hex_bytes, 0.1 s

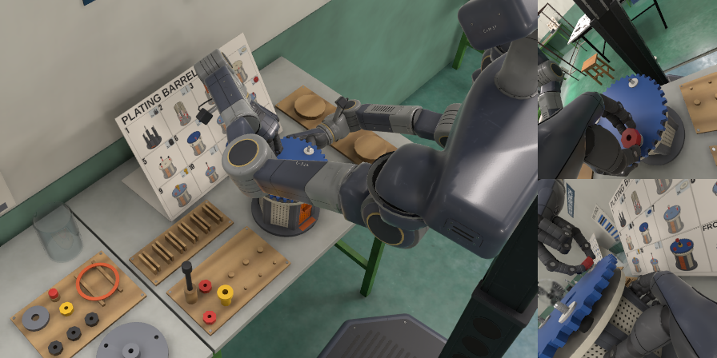R 82 1246 1016, -25 14 -96, -97 0 25, 87, tips 15 -7 125, 21 95 125, 4 95 126, -13 95 121, -28 91 108. L 2 1148 980, 1 100 1, -90 1 43, 21, tips 15 -28 124, 24 -64 125, 5 -65 125, -10 -43 56, -22 -42 51. Base. Camera 1331, 2 78 62, 100 -2 0

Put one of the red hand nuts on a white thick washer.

80080080080080080040A8008008008008008008008008008008008008008008007FB7FF80A801817A0BEE18018448288027DC80D7FF7D880A800800800800800800800800800
